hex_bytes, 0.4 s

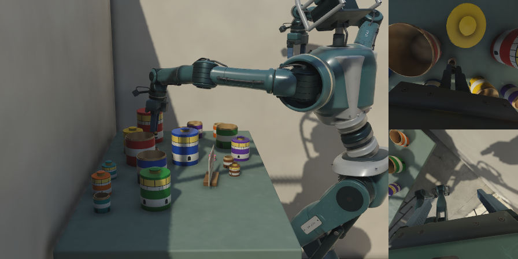R 445 267 2086, 0 100 0, 60 0 80, 110. L -161 493 1802, -13 99 4, 28 0 96, 10. Base. Camera 602, 0 27 96, 100 0 0

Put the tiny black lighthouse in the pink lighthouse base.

8008008008008008000007D18179597F47F6826FFF800800800
